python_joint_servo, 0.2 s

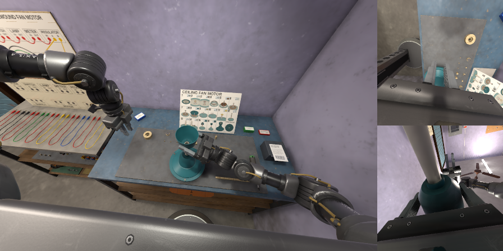R joints 34 29 -79 104 15 20 42, 444 52 306, 25 92 31, -96 27 0, 91. L joints 115 46 -119 122 -72 9 63, 449 319 323, 0 0 -100, 98 -18 0, 19. Torso joints 886. Base. Head 6 50. Camera 127 8 777, 64 6 -77, 10 -100 0
right.servo_j([0.593, 0.509, -1.382, 1.809, 0.255, 0.352, 0.730])
right.gripper.move(0.091)
left.servo_j([2.002, 0.806, -2.084, 2.128, -1.248, 0.149, 1.092])
left.gripper.move(0.019)
torso.move(0.886)
base.move(0.000, 0.000, 0.000)
head.move(0.099, 0.872)

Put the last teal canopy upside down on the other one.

right.servo_j([0.554, 0.480, -1.390, 1.701, 0.266, 0.445, 0.709])
right.gripper.move(0.086)
